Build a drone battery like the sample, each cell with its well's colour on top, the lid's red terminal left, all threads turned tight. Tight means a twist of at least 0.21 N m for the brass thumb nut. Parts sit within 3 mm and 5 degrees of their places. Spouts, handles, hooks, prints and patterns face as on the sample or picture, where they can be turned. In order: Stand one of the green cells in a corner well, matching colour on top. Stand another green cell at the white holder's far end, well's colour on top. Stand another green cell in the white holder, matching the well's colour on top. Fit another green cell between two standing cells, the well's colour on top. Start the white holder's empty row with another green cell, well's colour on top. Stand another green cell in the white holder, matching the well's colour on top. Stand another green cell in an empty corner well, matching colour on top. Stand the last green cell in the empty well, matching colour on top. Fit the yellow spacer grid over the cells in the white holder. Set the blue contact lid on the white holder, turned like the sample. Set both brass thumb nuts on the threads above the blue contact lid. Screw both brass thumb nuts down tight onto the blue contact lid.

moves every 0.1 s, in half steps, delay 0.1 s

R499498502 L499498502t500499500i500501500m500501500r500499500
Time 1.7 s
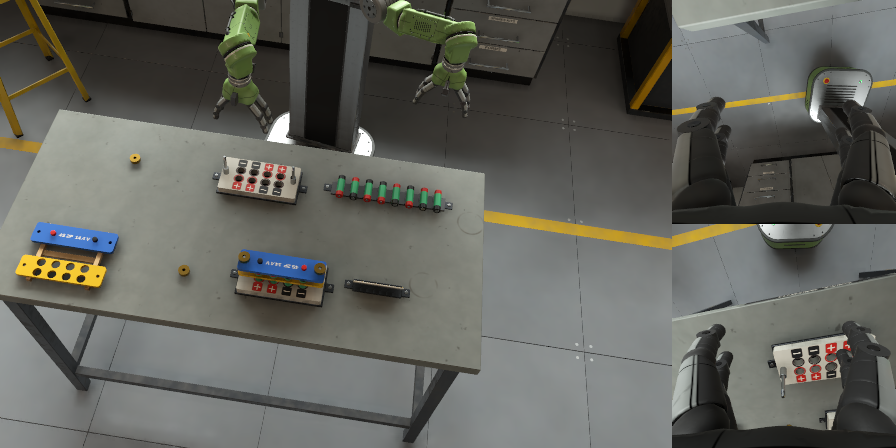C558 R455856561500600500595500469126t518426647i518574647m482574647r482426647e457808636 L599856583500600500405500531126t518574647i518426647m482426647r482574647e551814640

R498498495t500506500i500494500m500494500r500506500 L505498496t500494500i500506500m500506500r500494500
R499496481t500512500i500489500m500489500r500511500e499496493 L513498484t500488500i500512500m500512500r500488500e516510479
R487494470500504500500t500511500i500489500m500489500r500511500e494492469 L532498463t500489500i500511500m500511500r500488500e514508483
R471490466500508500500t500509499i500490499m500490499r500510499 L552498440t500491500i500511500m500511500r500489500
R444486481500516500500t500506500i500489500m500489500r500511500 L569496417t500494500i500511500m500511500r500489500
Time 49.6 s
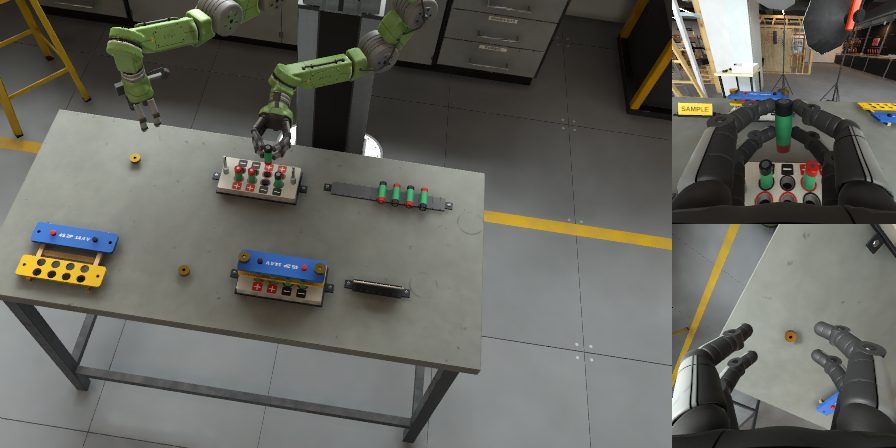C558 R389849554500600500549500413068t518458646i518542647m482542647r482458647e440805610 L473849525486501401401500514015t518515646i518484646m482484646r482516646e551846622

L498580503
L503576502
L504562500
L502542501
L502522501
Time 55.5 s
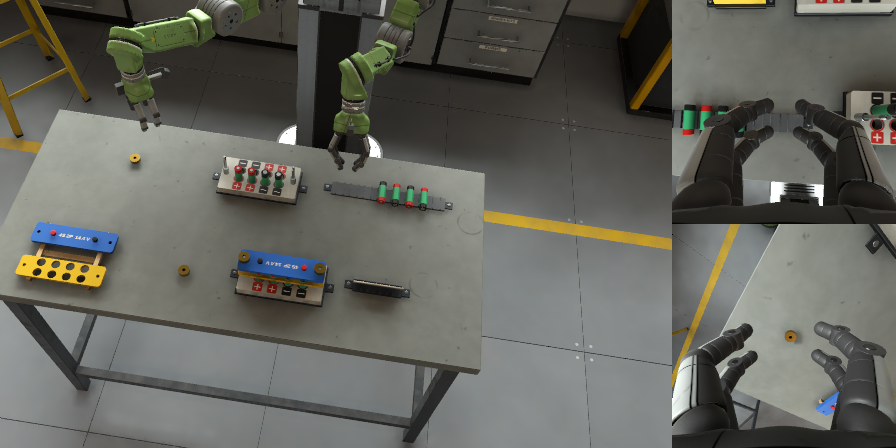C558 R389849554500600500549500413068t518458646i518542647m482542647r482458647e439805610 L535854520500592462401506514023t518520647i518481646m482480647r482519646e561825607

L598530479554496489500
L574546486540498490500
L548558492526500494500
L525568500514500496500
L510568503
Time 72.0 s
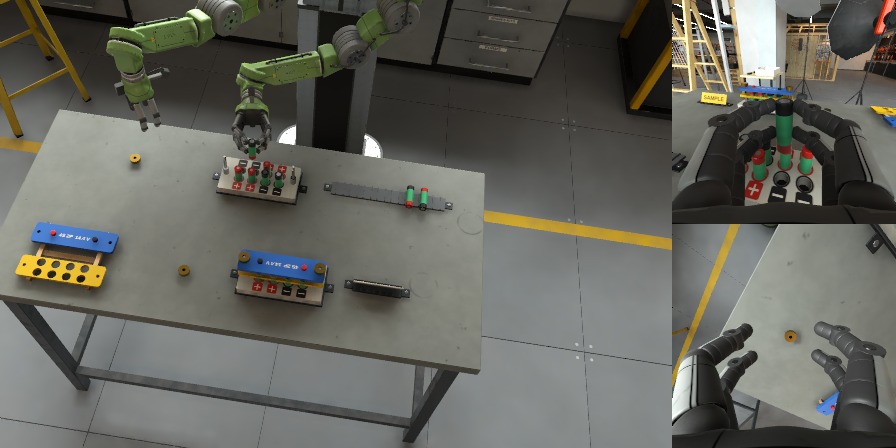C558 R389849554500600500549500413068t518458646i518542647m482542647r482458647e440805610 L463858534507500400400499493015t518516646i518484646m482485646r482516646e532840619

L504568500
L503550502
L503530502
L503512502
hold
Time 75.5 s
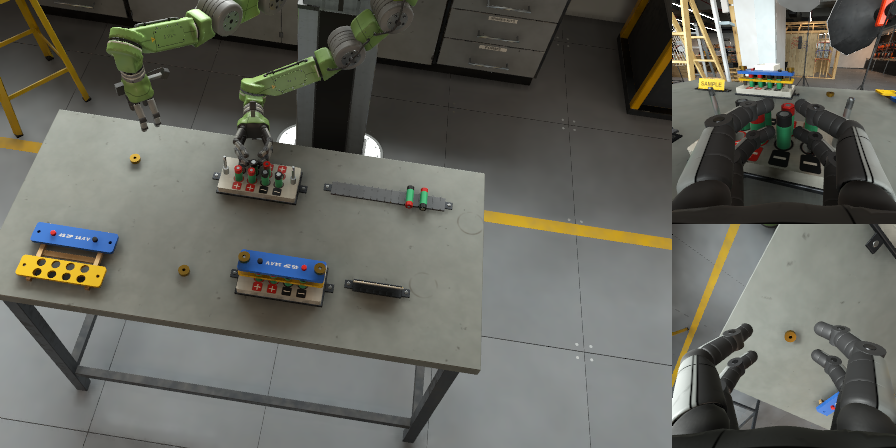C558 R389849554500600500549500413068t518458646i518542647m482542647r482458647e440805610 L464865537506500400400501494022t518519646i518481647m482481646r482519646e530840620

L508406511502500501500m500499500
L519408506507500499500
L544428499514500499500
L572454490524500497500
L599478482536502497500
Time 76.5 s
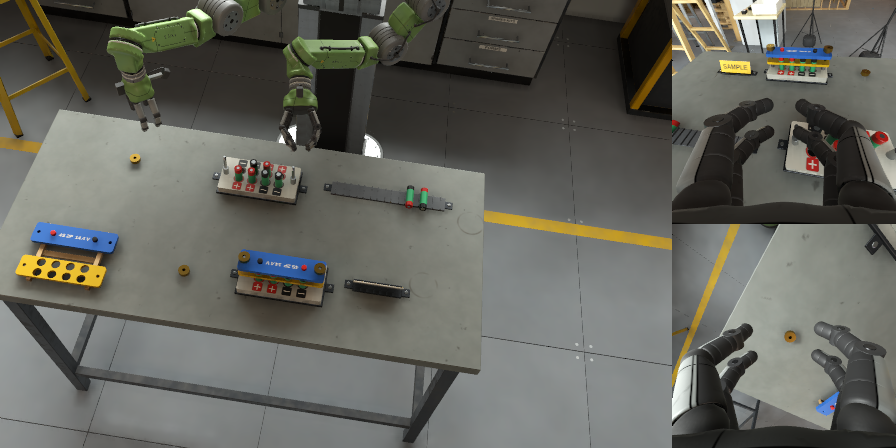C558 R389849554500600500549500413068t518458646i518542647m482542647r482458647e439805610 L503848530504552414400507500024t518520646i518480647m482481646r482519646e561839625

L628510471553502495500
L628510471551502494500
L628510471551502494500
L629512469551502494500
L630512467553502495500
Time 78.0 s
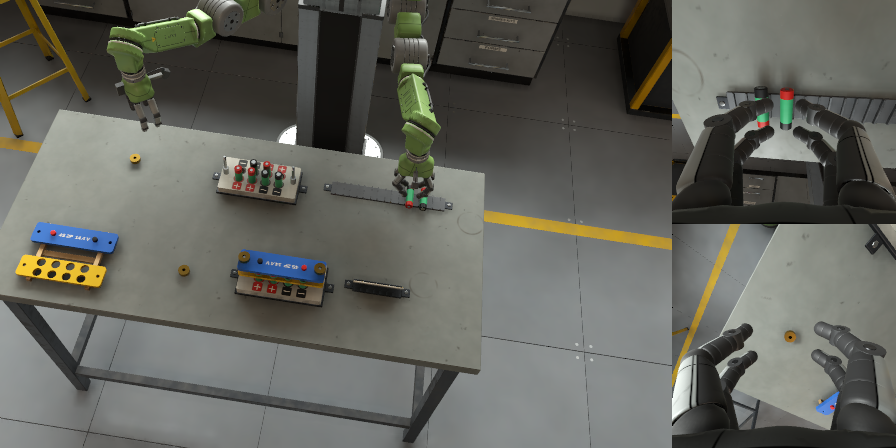C558 R389849554500600500549500413068t518458646i518542647m482542647r482458647e440805610 L575872514508600500401508515024t518520646i518480647m482481646r482519646e569820591

L499524502
hold
hold
hold
L501502503
L501508503500498500500
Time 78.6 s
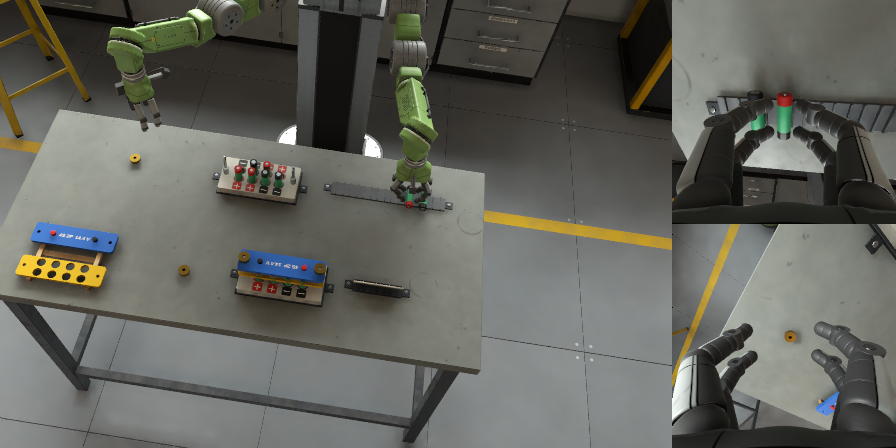C558 R389849554500600500549500413068t518458646i518542647m482542647r482458647e440805610 L574876514508600499402508515024t518520646i518480647m482481646r482519646e569822592

L501514503
L502518501498498499500
L502520501
L503520502
L503514502
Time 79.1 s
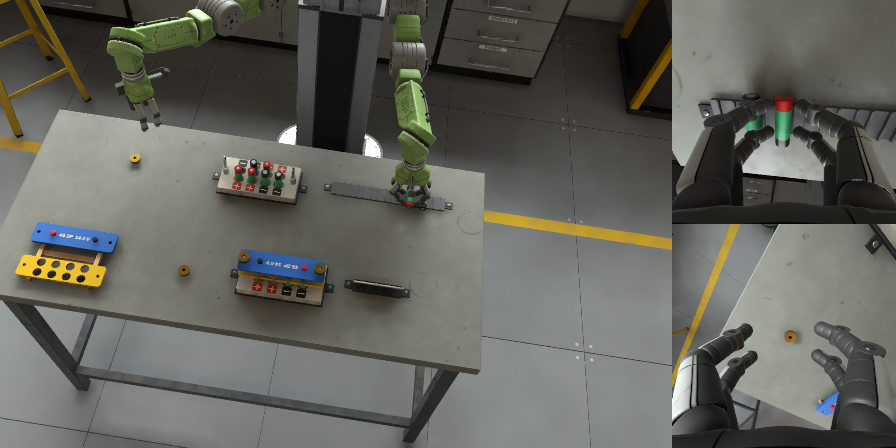C558 R389849554500600500549500413068t518458646i518542647m482542647r482458647e440805610 L574880514509600499401509514024t518520646i518480647m482481646r482519646e569824592

L503510502
L502504501
hold
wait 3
L503502504
hold
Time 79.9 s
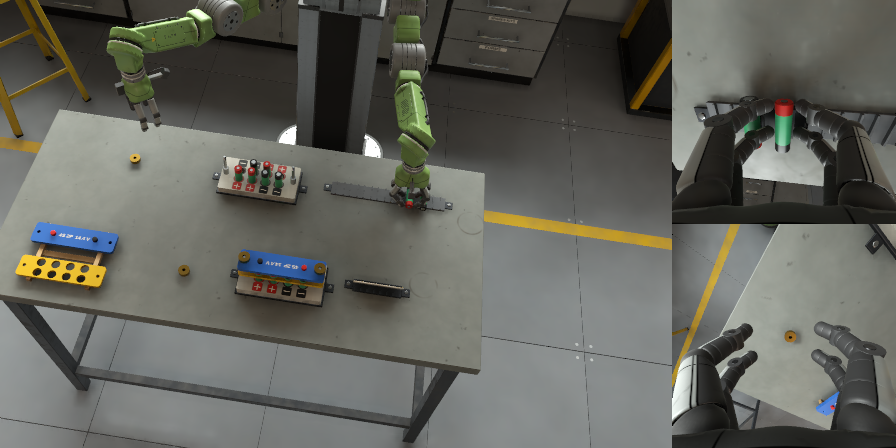C558 R389849554500600500549500413068t518458646i518542647m482542647r482458647e439805610 L575882514509600498401509514023t518520646i518481646m482481646r482519646e569825592

hold
L501500503
Lm500499501
Lt500497500i500502500m500502500r500498500
Lt500495500i500504500m500505500r500495500
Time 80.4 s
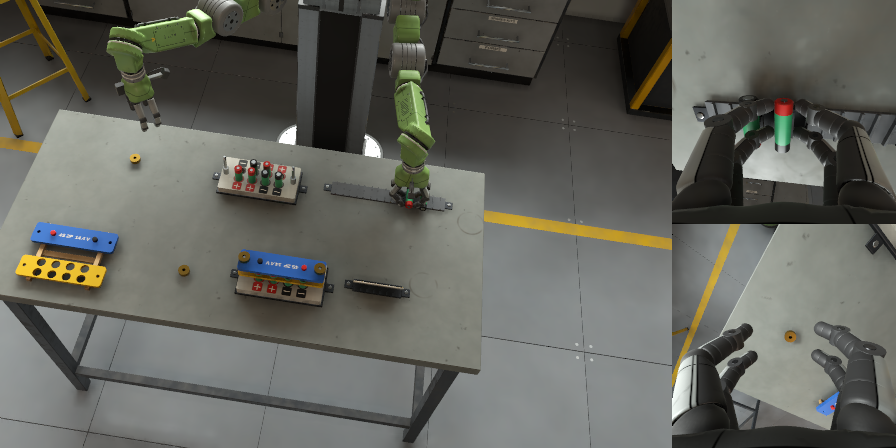C558 R389849554500600500549500413068t518458646i518542647m482542647r482458647e439805610 L574882514509600499401509514022t518519646i518481646m482481647r482519646e569825592

Lm500505500
Lt500500501i500501500m500502500r500501500
Lt500495498i500507497m500507497r500493497
Lt500490495i500514494m500514494r500485494
L502498501t500485493i500519491m500519491r500479491
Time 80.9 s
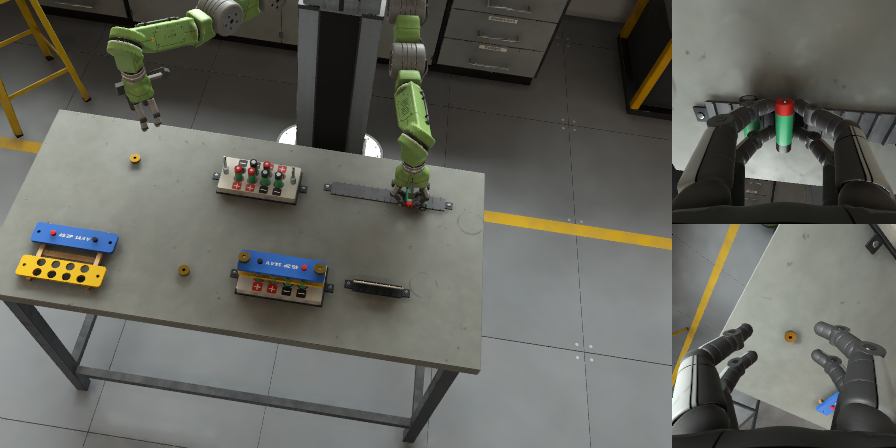C558 R389849554500600500549500413068t518458646i518542647m482542647r482458647e440805610 L574882514509600499401509514016t518516646i518484646m482484646r482517646e569825592

L502488501t500487494i500518492
L502474501i500518493r500481492
L501450503
L501428503
L499408502
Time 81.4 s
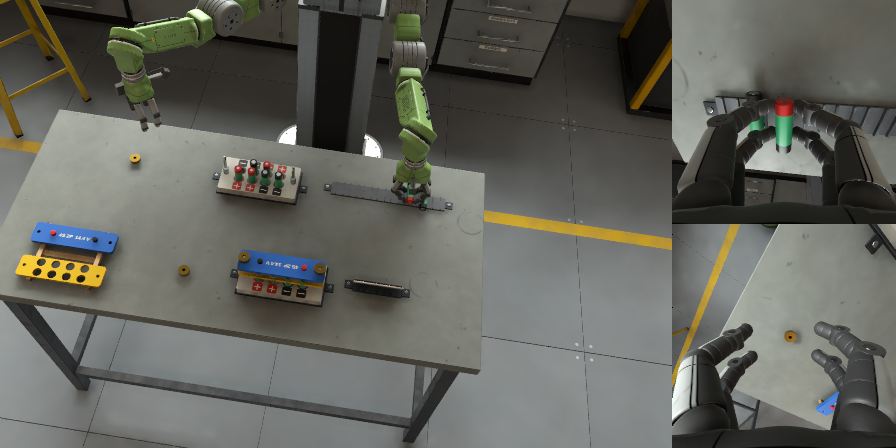C558 R389849554500600500549500413068t518458646i518542647m482542647r482458647e440805610 L574873514509600498401509514015t518516646i518484646m482485646r482516646e569821592

L495402504497500501500
L477408508489502503500
L454424513478504506500
L422446521464506512500
L397466525450508516500
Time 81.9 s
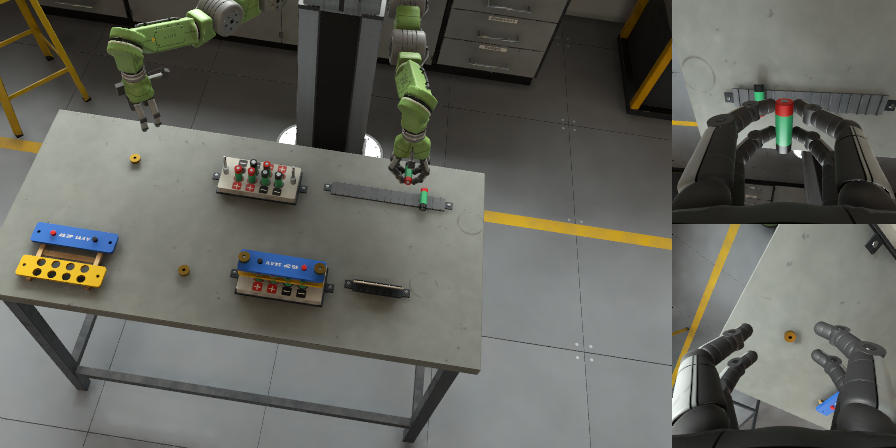C558 R389849554500600500549500413068t518458646i518542647m482542647r482458647e440805610 L565853516504598483401507515015t518516646i518484646m482485646r482516646e567818599

L378480530442510518500
L372484532439510519500
L370486533436510520500
L369488530436512521500
L369490530436512521500
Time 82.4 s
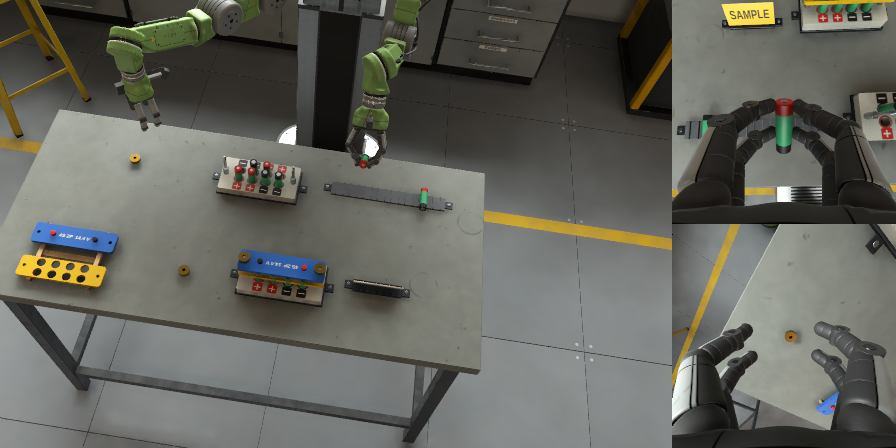C558 R389849554500600500549500413068t518458646i518542647m482542647r482458647e439805610 L532848522487575435402502521015t518516646i518484646m482485646r482516646e567835626

L368488527436512521500
L367488529436512521500
L368490527436512521500
L373496528436512521500
L382504523442512518500
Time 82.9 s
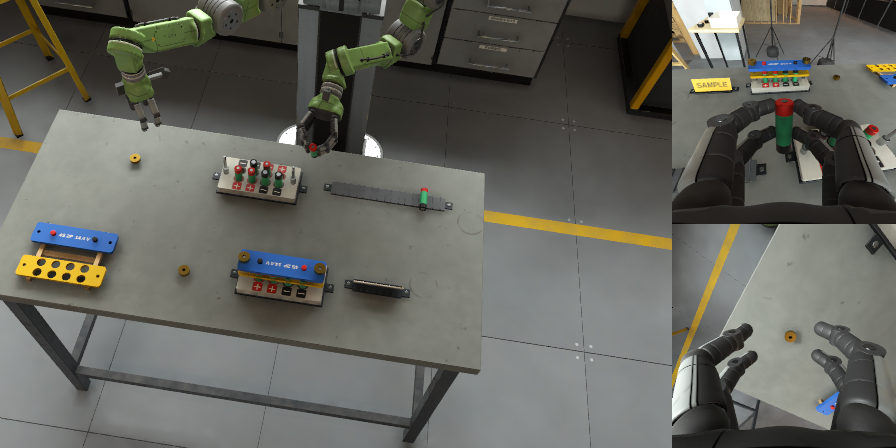C558 R389849554500600500549500413068t518458646i518542647m482542647r482458647e439805610 L499844528471527408404499529015t518516646i518484646m482485646r482516646e574845634

L404524520454510513500
L432544515467508509500
L463568509481506505500
L485580506
L501582503
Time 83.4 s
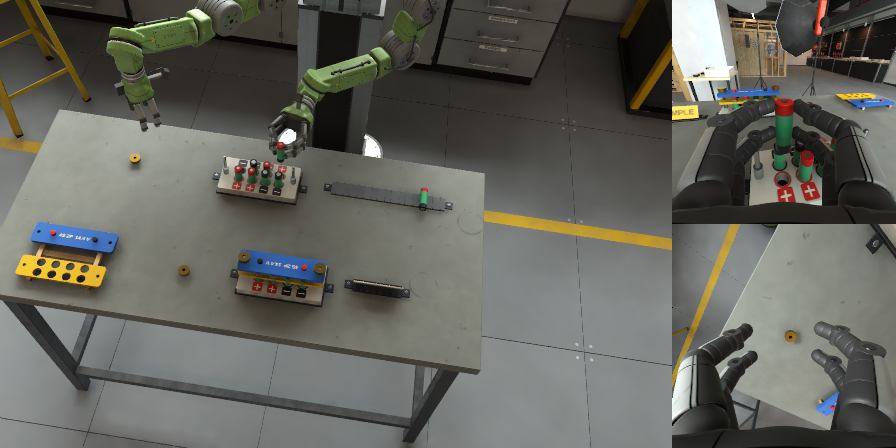C558 R389849554500600500549500413068t518458646i518542647m482542647r482458647e440805610 L483855531465500406406501535015t518516646i518484646m482485646r482516646e570851631

L503572502
L503552502
L502532501
L502514501
hold
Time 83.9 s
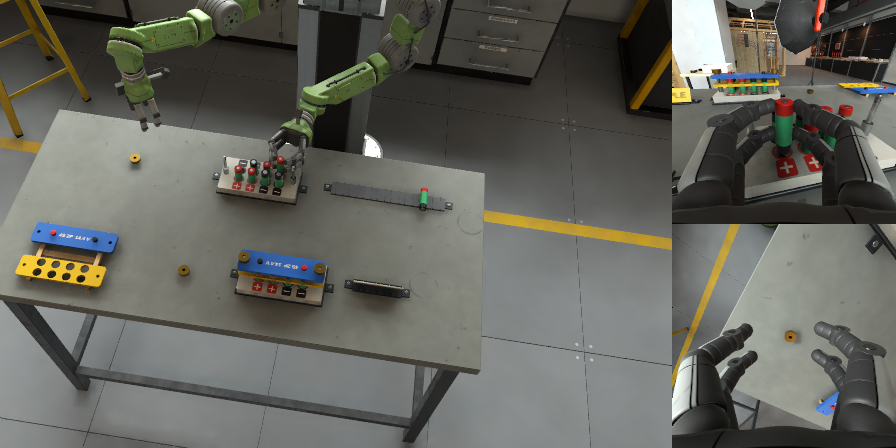C558 R389849554500600500549500413068t518458646i518542647m482542647r482458647e439805610 L483868531465501406406500535015t518516646i518484646m482485646r482516646e569852630

hold
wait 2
L502496501
L503496499
hold
hold
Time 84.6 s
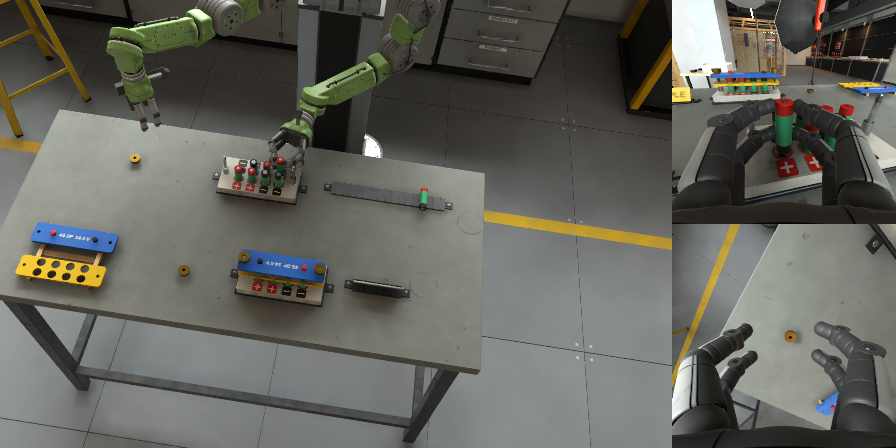C558 R389849554500600500549500413068t518458646i518542647m482542647r482458647e439805610 L483867531465501406406500535015t518516646i518484646m482485646r482516646e569852630

hold
L502500501499500502500
L502502501
L502506501
L502508501498500499500
L502510501
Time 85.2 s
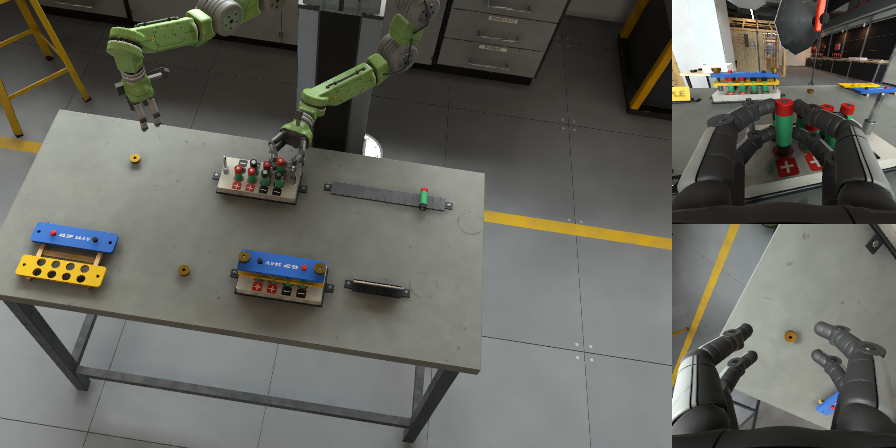C558 R389849554500600500549500413068t518458646i518542647m482542647r482458647e439805610 L483869530465500406406500535015t518516646i518484646m482485646r482516646e569853630

L502510501
L503512502
L503512502
L502510501
L502510501
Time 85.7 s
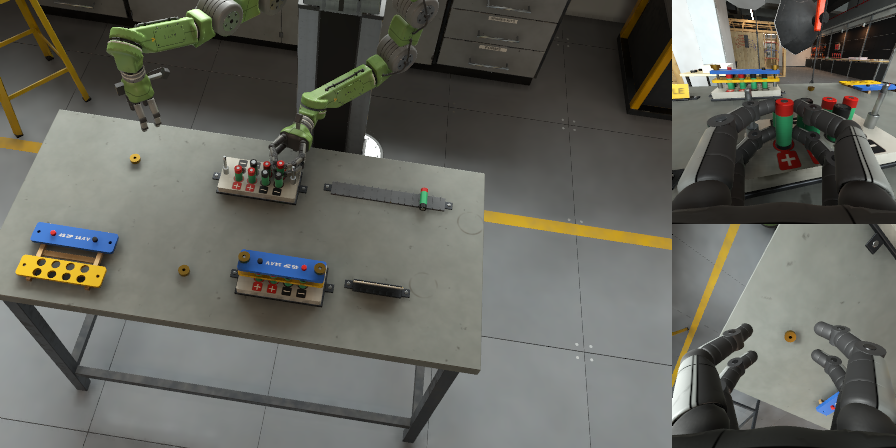C558 R389849554500600500549500413068t518458646i518542647m482542647r482458647e439805610 L483872530465499406406501535015t518516646i518484646m482485646r482516646e568853630

L503510502
L503508502
hold
hold
hold
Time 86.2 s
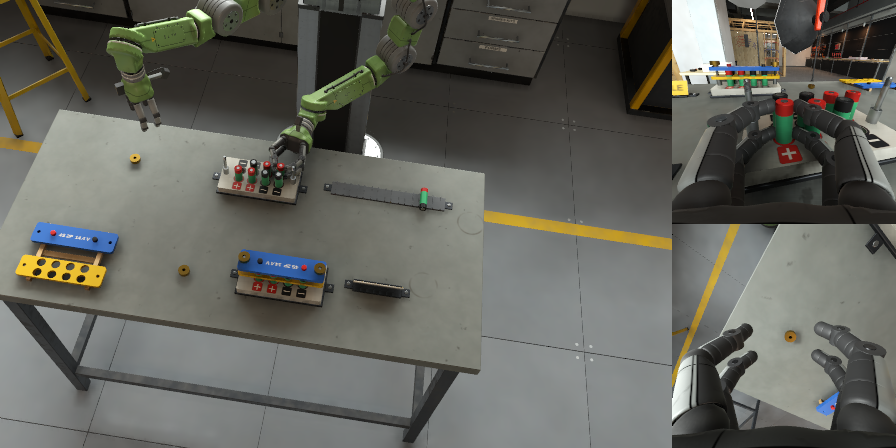C558 R389849554500600500549500413068t518458646i518542647m482542647r482458647e439805610 L483874530465500406406501535015t518516646i518484646m482485646r482516646e568853630

Lt500492497i500512496m500512496r500488496
Lt500498499i500503499m500503499r500497499
Lt500501500i500499500m500499500r500501500
Lt500501500i500499500m500499500r500501500
L501498503t500501500i500499500r500501500
L503496506
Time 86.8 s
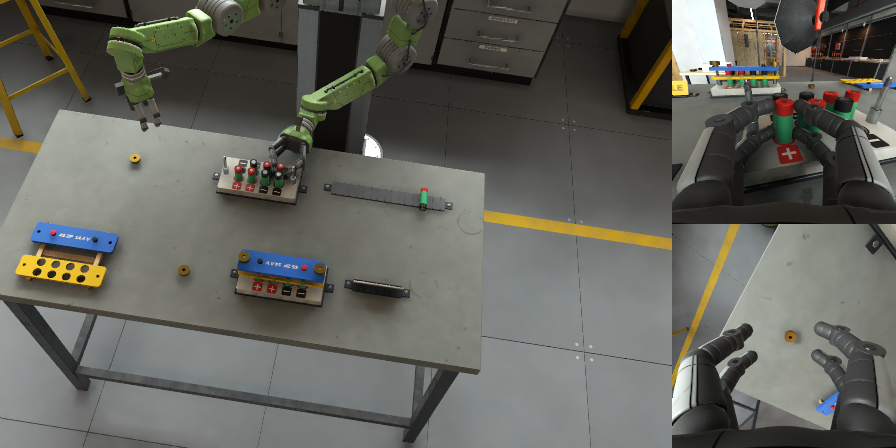C558 R389849554500600500549500413068t518458646i518542647m482542647r482458647e439805610 L483874530465500406406501535020t518518646i518482646m482483646r482518646e568853630

L506488510
L507474516
L508456518
L508434518m500499500
L509416517t500501500i500499500m500498500r500501500
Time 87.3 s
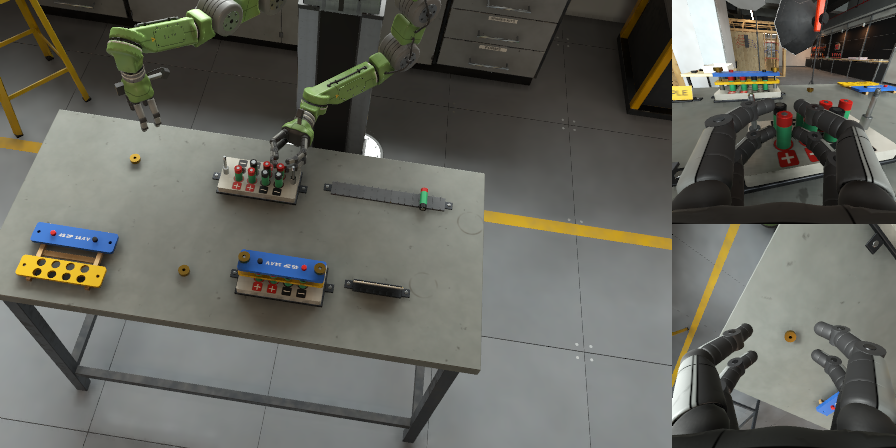C558 R389849554500600500549500413068t518458646i518542647m482542647r482458647e439805610 L484865534465500406406501535020t518518646i518482646m482483646r482518646e572852632

L512406511502500501500
L523410504507498499500
L546428496518496496500t500501500i500499500m500499500
L572450490529496493500
L599478482541494488500
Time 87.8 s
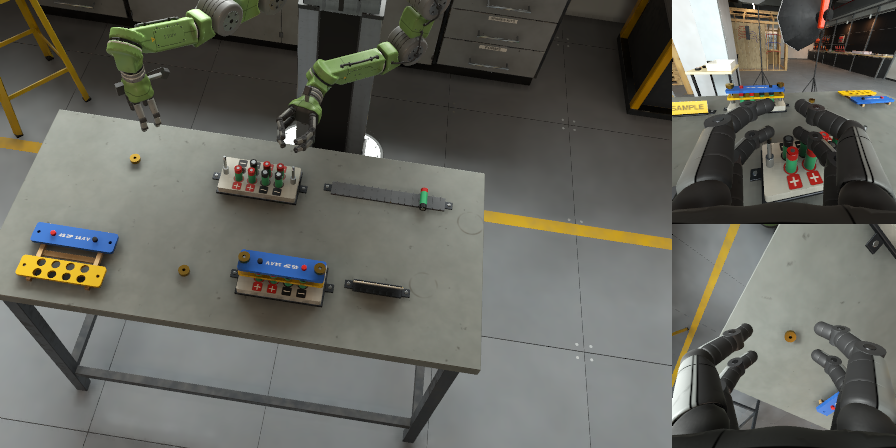C558 R389849554500600500549500413068t518458646i518542647m482542647r482458647e439805610 L493846534467512406406499533022t518519646i518481646m482481646r482519646e577848636

L618496474549494486500
L626508471556494485500
L626512471558494486500
L624512471558494486500
L625512469557494484500
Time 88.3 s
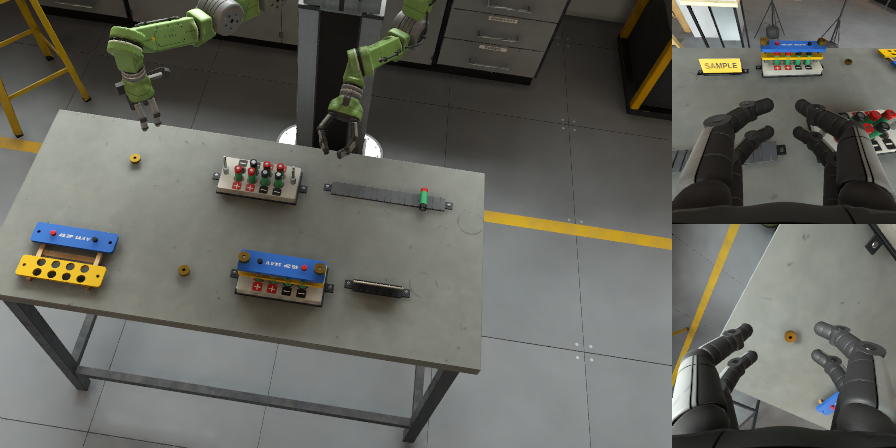C558 R389849554500600500549500413068t518458646i518542647m482542647r482458647e439805610 L525849527475557422404495527023t518520646i518481646m482480646r482519646e574839640

L628512468557494484500
L630514467559494485500
L631514465560492483500
L630514464560492483500
L631514465558492482500
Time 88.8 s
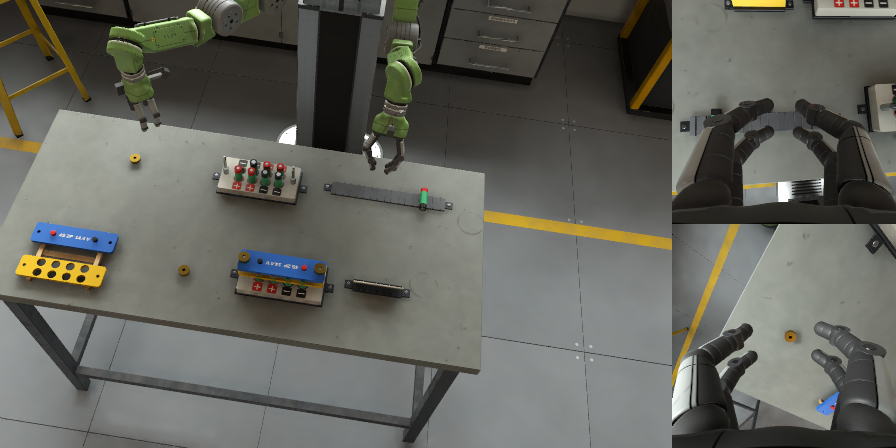C558 R389849554500600500549500413068t518458646i518542647m482542647r482458647e439805610 L557853519488590459402496520023t518520646i518481646m482480646r482519646e568828615

L626518467557492484500
L612524471549494486500
L591536477541496488500
L562554487528496490500
L536566493516498493500
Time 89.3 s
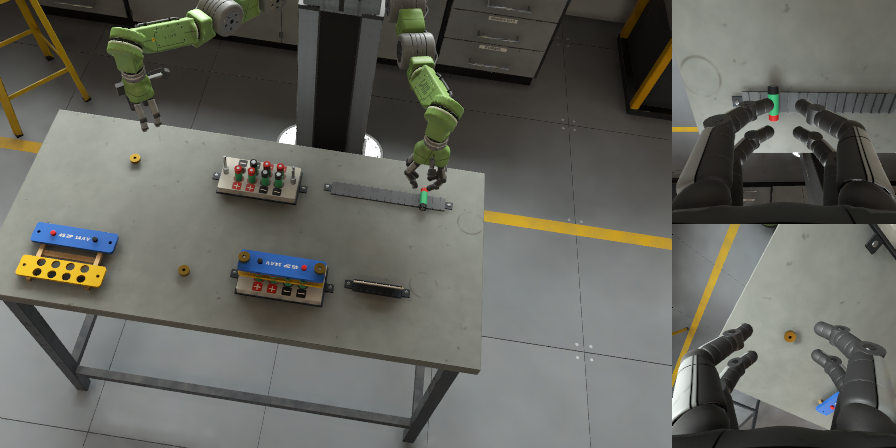C558 R389849554500600500549500413068t518458646i518542647m482542647r482458647e440805610 L583862513498600497401499515023t518520646i518481646m482480646r482519646e575815590

L516570500
L504560500
L499544502
L499526502
L501512503500500500500
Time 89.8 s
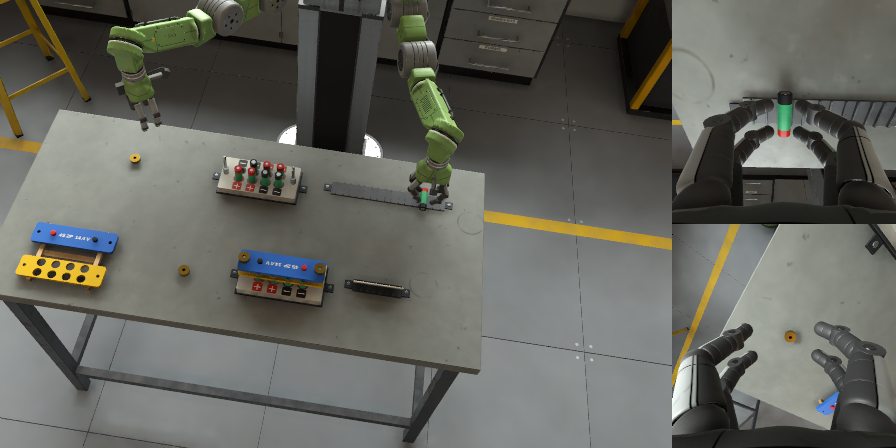C558 R389849554500600500549500413068t518458646i518542647m482542647r482458647e440805610 L585875512500600500401500515023t518520646i518481646m482480646r482519646e575820589

hold
hold
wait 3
L499500502
hold
hold
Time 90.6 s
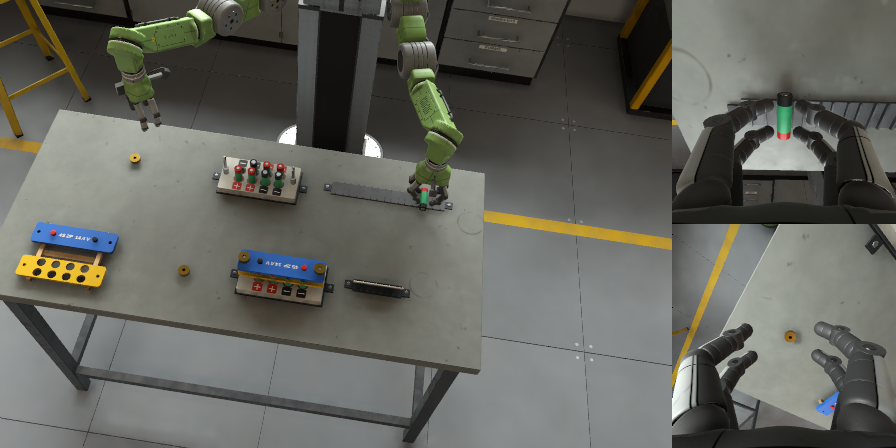C558 R389849554500600500549500413068t518458646i518542647m482542647r482458647e440805610 L585876512500600500401500515023t518520646i518481646m482480646r482519646e575821589

L501498503
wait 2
L501502503
L501504503
L501510503
L501516503
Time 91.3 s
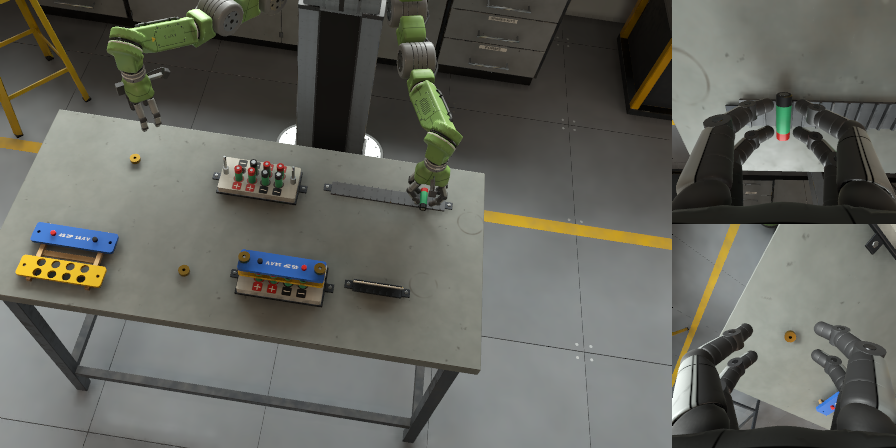C558 R389849554500600500549500413068t518458646i518542647m482542647r482458647e440805610 L585877513500600500401500515023t518520646i518481646m482480646r482519646e575821589

L501520503
L502520501
L502516501
L502510501
L501506503
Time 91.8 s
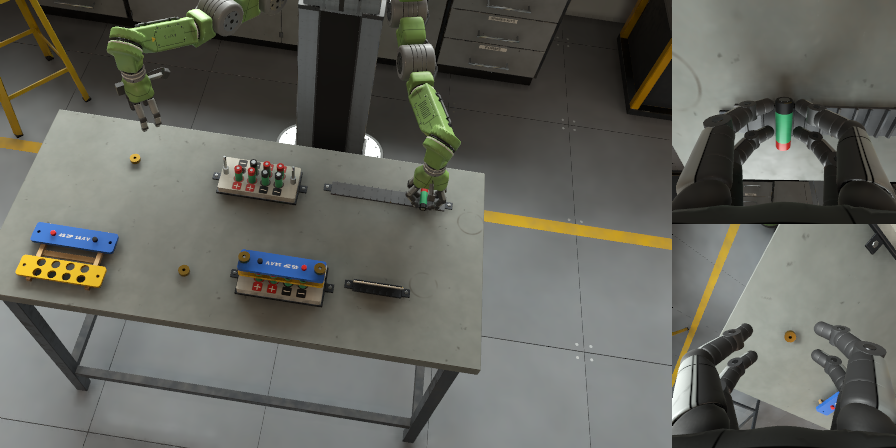C558 R389849554500600500549500413068t518458646i518542647m482542647r482458647e440805610 L585881512500600500401500515023t518520646i518481646m482480646r482519646e575823589

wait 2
L501498503
Lm500501500
Lt500496500i500504500m500505500r500496500
hold
Lt500496500m500505500r500496500
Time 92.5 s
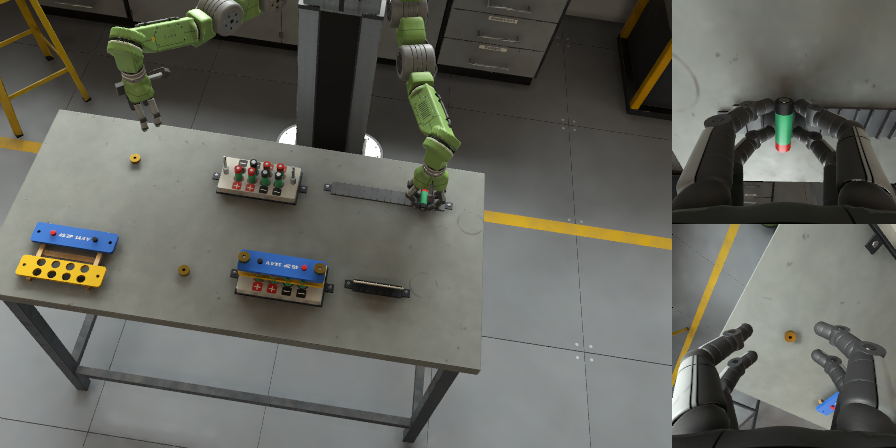C558 R389849554500600500549500413068t518458646i518542647m482542647r482458647e440805610 L585882513500600500401500515019t518517646i518482646m482483647r482517647e575823589

Lt500499500i500501500m500502500r500499500
Lt500495498i500509497m500509497r500491497
Lt500490496i500516494m500517493r500483493
Lt500487494i500519491m500520490r500480491
Li500518492m500519491
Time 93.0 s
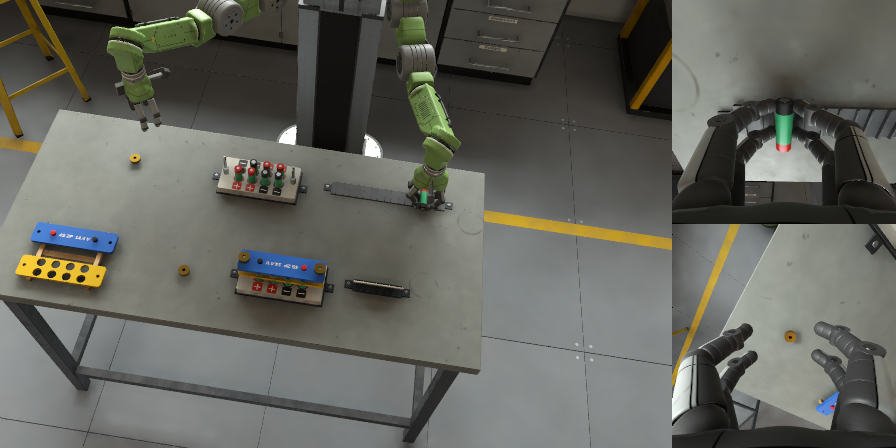C558 R389849554500600500549500413068t518458646i518542647m482542647r482458647e440805610 L585882513500600500401500515015t518516646i518485646m482485646r482516646e575823589

L501490503t500488495
L501480503i500517493m500518492
L502458501
L502436501
L499414502
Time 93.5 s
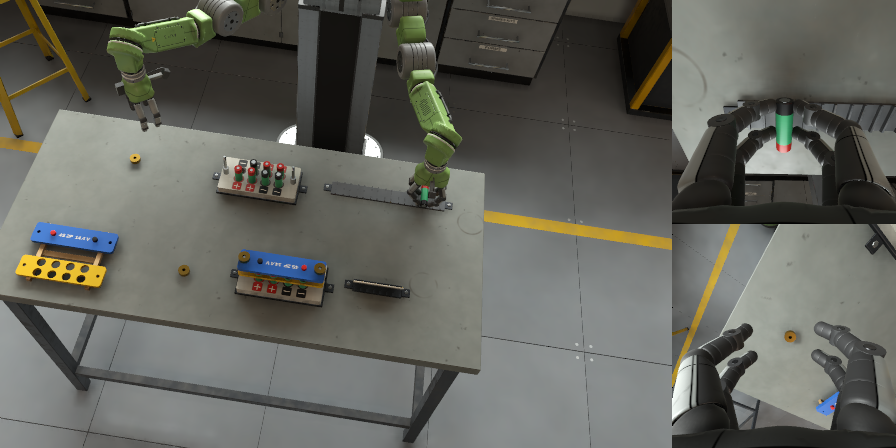C558 R389849554500600500549500413068t518458646i518542647m482542647r482458647e440805610 L585874513500600499401500515015t518516646i518485646m482485646r482516646e575820589

L498404503
L484406505496498500500
L463420509488498500500
L431444517477498501500
L403462522467496502500
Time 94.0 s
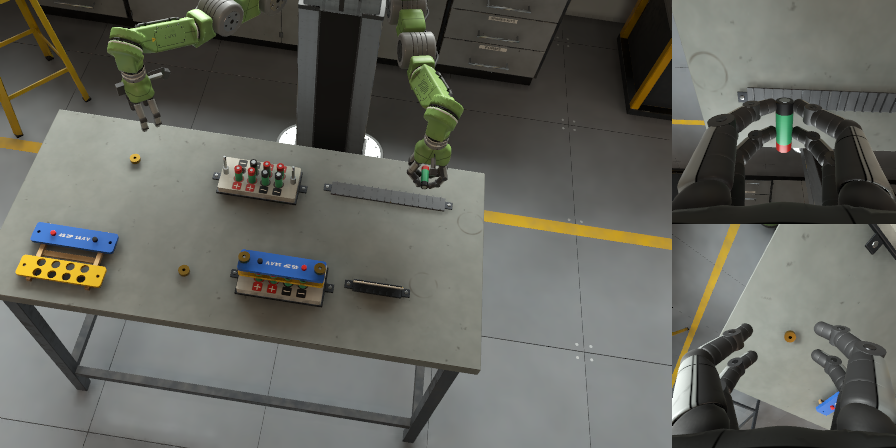C558 R389849554500600500549500413068t518458646i518542647m482542647r482458647e440805610 L577854514500600490401501513015t518516646i518485646m482485646r482516646e572814594

L381476528460496503500e464546585
L372484529457496503500
L367488529455496503500
L368490527455496503500
L368492527454496504500
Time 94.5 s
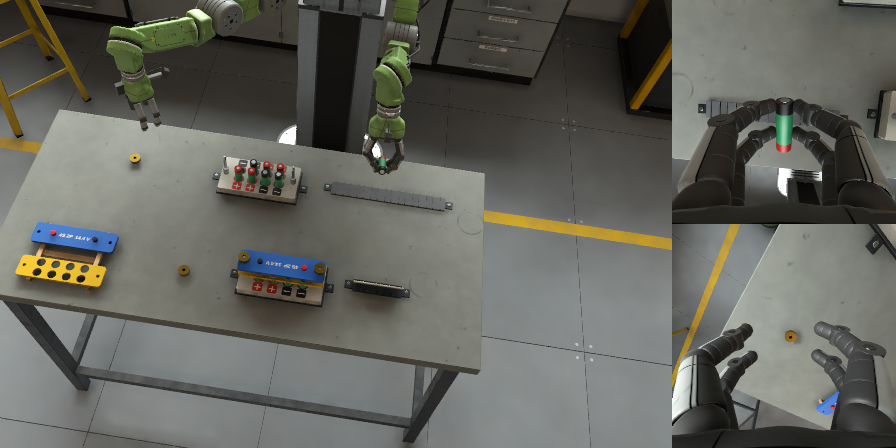C558 R389849554500600500549500413068t518458646i518542647m482542647r482458647e439806610 L545849520500589454400505508015t518516646i518485646m482485646r482516646e564827615

L370492528454496504500
L370492528454496504500
L368490527452494503500
L366490526452496503500
L366492526452496503500
